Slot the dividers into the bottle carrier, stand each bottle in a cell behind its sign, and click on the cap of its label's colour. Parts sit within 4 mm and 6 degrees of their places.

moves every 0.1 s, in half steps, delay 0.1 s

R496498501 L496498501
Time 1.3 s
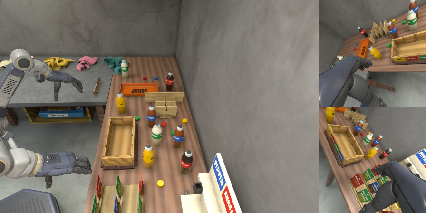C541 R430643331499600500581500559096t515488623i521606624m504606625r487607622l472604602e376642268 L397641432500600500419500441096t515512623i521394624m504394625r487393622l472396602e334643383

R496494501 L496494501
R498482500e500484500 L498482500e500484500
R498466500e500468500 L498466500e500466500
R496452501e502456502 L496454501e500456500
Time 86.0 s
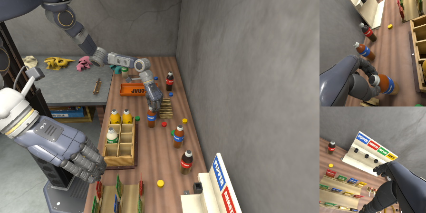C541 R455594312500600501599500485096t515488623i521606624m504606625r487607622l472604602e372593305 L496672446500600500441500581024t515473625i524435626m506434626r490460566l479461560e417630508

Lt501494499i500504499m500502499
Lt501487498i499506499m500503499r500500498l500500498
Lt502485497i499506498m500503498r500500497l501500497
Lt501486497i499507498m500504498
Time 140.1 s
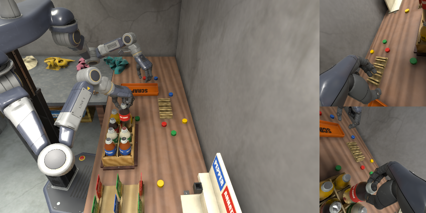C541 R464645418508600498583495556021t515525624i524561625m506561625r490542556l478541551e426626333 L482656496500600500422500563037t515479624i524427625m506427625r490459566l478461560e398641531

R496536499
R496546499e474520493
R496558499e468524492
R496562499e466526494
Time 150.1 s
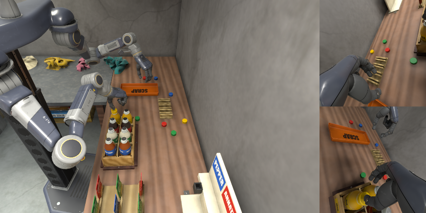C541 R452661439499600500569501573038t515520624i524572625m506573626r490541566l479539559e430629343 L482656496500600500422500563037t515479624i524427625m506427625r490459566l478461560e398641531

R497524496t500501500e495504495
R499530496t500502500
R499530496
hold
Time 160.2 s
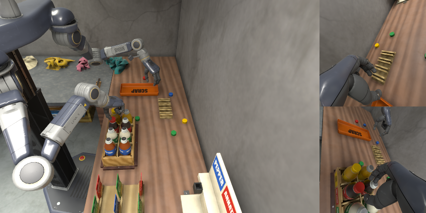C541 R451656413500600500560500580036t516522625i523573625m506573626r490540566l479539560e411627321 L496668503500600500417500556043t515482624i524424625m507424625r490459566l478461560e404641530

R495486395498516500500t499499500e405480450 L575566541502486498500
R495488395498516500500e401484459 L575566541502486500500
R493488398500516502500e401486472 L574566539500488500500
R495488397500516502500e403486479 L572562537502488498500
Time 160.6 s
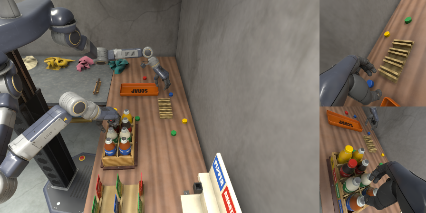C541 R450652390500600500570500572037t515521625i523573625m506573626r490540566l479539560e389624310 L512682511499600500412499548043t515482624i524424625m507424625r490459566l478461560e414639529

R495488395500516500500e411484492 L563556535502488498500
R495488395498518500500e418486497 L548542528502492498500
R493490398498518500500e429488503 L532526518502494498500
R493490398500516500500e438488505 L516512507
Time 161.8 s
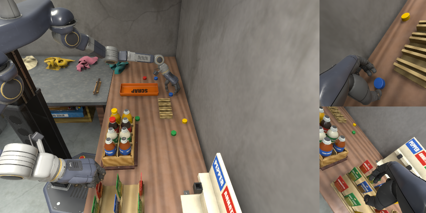C541 R447645326500600501590500543037t515521625i523573625m506573626r490540566l479539560e351617310 L528696520500600500408500540043t515482624i524424625m507424625r490459566l478461560e430634524

R497498496
hold
hold
R498500500
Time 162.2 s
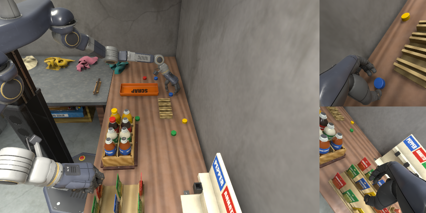C541 R447645323500600500591500541037t515521625i523573625m506573626r490540566l479539560e351616310 L528696520500600500408500540043t515482624i524424625m507424625r490459566l478461560e430634524

hold
hold
R498500502
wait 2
R498500500
hold
L498506500
L498520502
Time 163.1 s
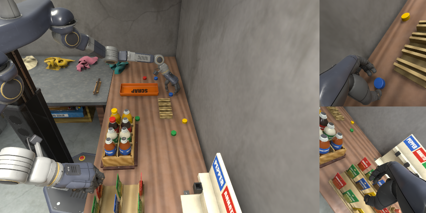C541 R447645324500600500591500541037t515521625i523573625m506573626r490540566l479539560e351617310 L528696520500600500408500540043t515482624i524424625m507424625r490459566l478461560e430634524

L498528500t500495500i500505500m500505500
L498528500
L498520500t500495500i500505500m500505500
Lt500496500i500505500m500505500
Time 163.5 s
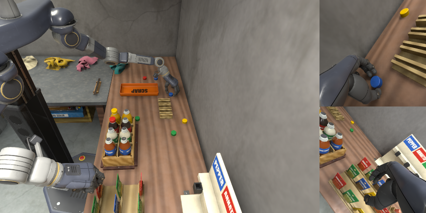C541 R447645324500600500591500541037t515521625i523573625m506573626r490540566l479539560e351617310 L528702520500600500408500540035t515478624i524428625m507428625r490459566l478461560e431635522

Lt500497500i500505500m500505500
Lt500497500i500505500m500505500
Lt500496500i500506500m500505500
Lt500501500i500506500m500501500
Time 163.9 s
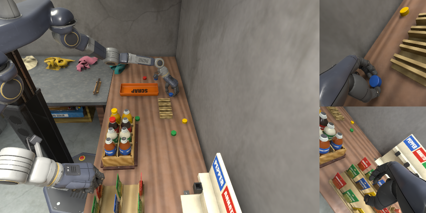C541 R447645323500600500591500541037t515521625i523573625m506573626r490540566l479539560e351617310 L529702520500600500408500540027t515475624i524433626m506434625r490459566l478461560e431635521

Lt500499499i500502499m500501499
Lt501492498i499503498m500503498r500500499l501500499
L496502501500500500500t502485497i499505498m499506498r500500497l501500497
L496492501t502484497i499507499m499507498
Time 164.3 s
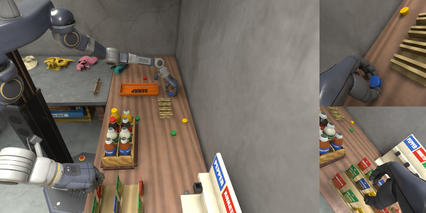C541 R447645323500600500591500541037t515521625i523573625m506573626r490540566l479539560e351617310 L529702520500600500408500540025t515475624i524435625m507435625r490459566l479461559e431635521

L495478497r500500497l501500497
L490460479t501487497i499508498r500500497
L477446455l501499498
L467446433m500507497r500500497l500500498
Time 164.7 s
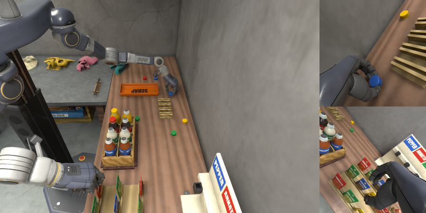C541 R447645324500600500591500541037t515521625i523573625m506573626r490540566l479539560e351617310 L528698518500600500408500540023t516473624i524435626m506435625r490460562l479461556e429636523

L461452420e463516507
L457460410t500487497r500499497l500500498e468516502
L456466406e474520493
L456468406e479520488
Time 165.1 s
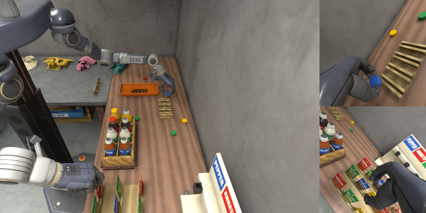C541 R447645323500600500591500541037t515521625i523573625m506573626r490540566l479539560e351617310 L520688501501600501408500540023t515474624i524435626m506436625r490459559l479461553e420640525

L456468406t500486496r500499498l500499499
L455470409
L454472407
L456470406r499499499l500499499e505512481
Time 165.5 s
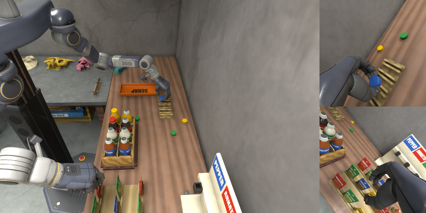C541 R447645323500600500591500541037t515521625i523573625m506573626r490540566l479539560e351617310 L510681480501600501408500540023t514474624i524435625m506436625r490458557l479460552e416645521

L456470406e511508482
L456470408e516508477
L455472409e522508474
L455472409e529504472
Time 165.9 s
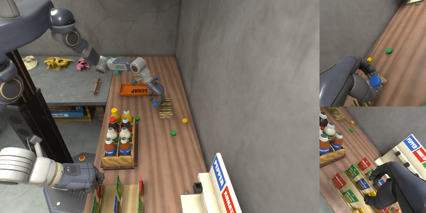C541 R447645323500600500591500541037t515521625i523573625m506573626r490540566l479539560e351616310 L500674460501600500408500540023t514474624i524435625m506436625r490457556l478459551e417647516

L456470408e537500469
L456470408e544496465
L456470408e550494460
L456470408498500500500e553490456
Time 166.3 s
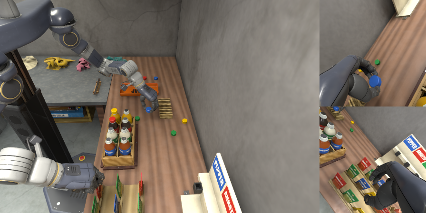C541 R447645323500600500591500541037t515521625i523573625m506573626r490540566l479539560e351616310 L491668439500600501408500540023t514474624i524435625m506436625r490457556l478459551e425648509

L455470409e556486449
L455470409e556482441
L455472409e554478431
L455474409e551476423
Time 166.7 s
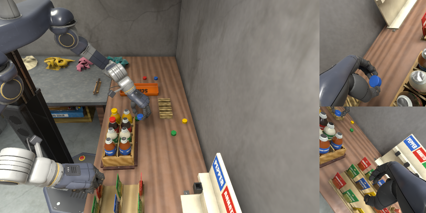C541 R447645323500600500591500541037t515521625i523573625m506573626r490540566l479539560e351617310 L481662418500600500408500540023t514474624i524435625m506436625r490457556l478459551e437645498

L454474407e545474416
L456482408e535474416
R498498502 L458492414
L465506433
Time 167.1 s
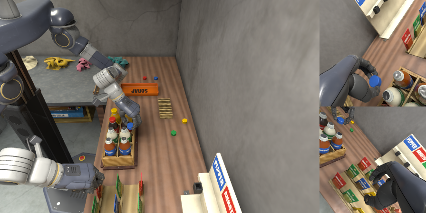C541 R447645323500600500591500541037t515521625i523573625m506573626r490540566l479539560e351617310 L471657398500600500408500540023t514474624i524435625m506436625r490457556l478459551e447639480

L479520461
L489520486
L495510497
hold
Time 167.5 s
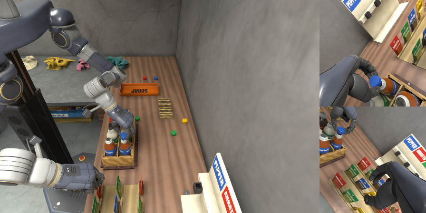C541 R447645323500600500591500541037t515521625i523573625m506573626r490540566l479539560e351617310 L466660387500600500408500540023t514474624i524435625m506436625r490457556l478459551e447639471

hold
hold
hold
L499498504
L499498506
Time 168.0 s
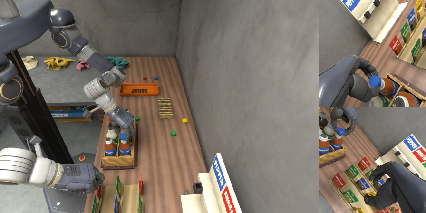C541 R447645323500600500591500541037t515521625i523573625m506573626r490540566l479539560e351617310 L466660387500600500408500540023t514474624i524435625m506436625r490457556l478459551e447639471

hold
hold
hold
L496510503
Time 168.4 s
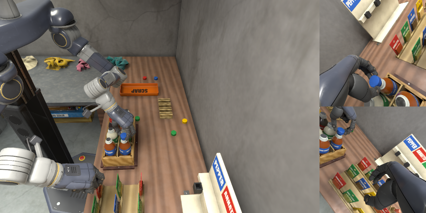C541 R447645323500600500591500541037t515521625i523573625m506573626r490540566l479539560e351617310 L466660387500600500408500540023t514474624i524435625m506436625r490457556l478459551e447639471

L497520505498500498500t501490497i498506498m500505498
L497524505496500499500t500497499i499502499m500502499
L496522503t500501500i500499500m500499500
L498514502t500501500i501498500m500498500
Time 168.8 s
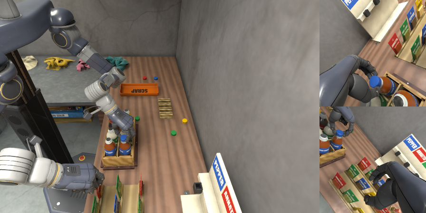C541 R447645323500600500591500541037t515521625i523573625m506573626r490540566l479539560e351617310 L466664388501600498408501540025t514475624i524435625m506435625r490457556l478459551e445641473

Lt500503500i501497500m500497500
L498500502t500504500i500496500m500496500
L498494502t500505500i500493500m500494500r500500503l500500503
L498484502t501502500i499495500r500501504l500501503
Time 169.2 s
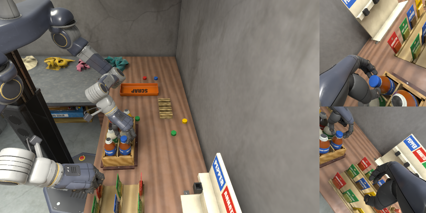C541 R447645323500600500591500541037t515521625i523573625m506573626r490540566l479539560e351617310 L466666388500600498408501540032t514478624i524431625m506431625r490457556l478459551e444642474

L498478502r500502507l501502506
L502478500r500501504l501501504e515484493
L507478497r500499503l500500503
L517486495502500500500r500500502l500500502
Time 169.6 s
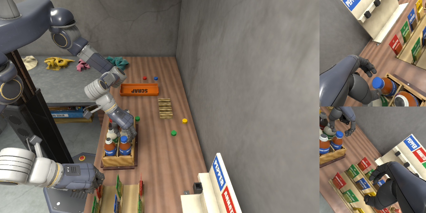C541 R447645323500600500591500541037t515521625i523573625m506573626r490540566l479539560e351617310 L467661387501600498408501540038t515480624i524427625m506428625r490459563l478460557e446640473

L525494491502500502500r500500502
L523500492502500502500l501500501
L517506495r500501501l501500501
L508512499r500501501
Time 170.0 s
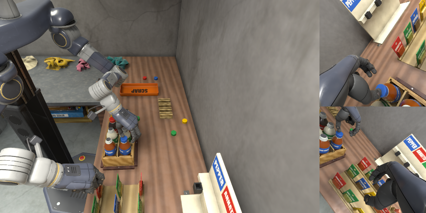C541 R447645323500600500591500541037t515521625i523573625m506573626r490540566l479539560e351617310 L472661385500600500408500540038t515480624i524427625m506427625r490459565l478461559e448637470

L500518502
L498522502r500500501
L498528502t500499501
L498528502
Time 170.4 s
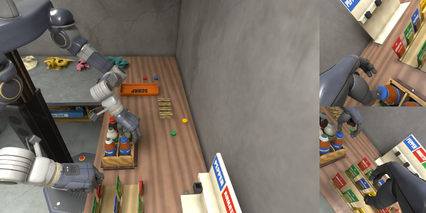C541 R446645323500600500591500541037t515521625i523573625m506573626r490540566l479539560e351617310 L472662385500600499408500540038t515480624i524427625m506427625r490460566l479461559e448637470

hold
L499530504
hold
L497526505t501499501
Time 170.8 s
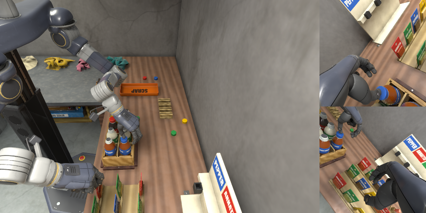C541 R447645323500600500591500541037t515521625i523573625m506573626r490540566l479539560e351617310 L472662385499600499409499540038t514480624i524427625m506427625r490460566l479461559e448637470

L499512504
L501500508501500496500
L520494523t501499501
L542496541499504496500t501502500i500498500m500497500e503498540
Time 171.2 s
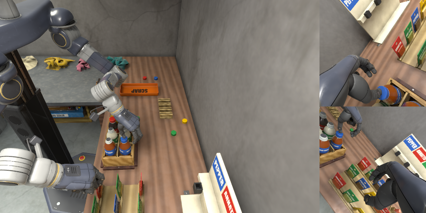C541 R447645323500600500591500541037t515521625i523573625m506573626r490540566l479539560e351617310 L473661385499600500409499541038t516480625i524427625m506427625r490460566l479461559e448637470

L557516554500506498500t500502500e498504557
L567536563500506498500i500498500
L571546562500506498500t499501499
L570550560500506500500
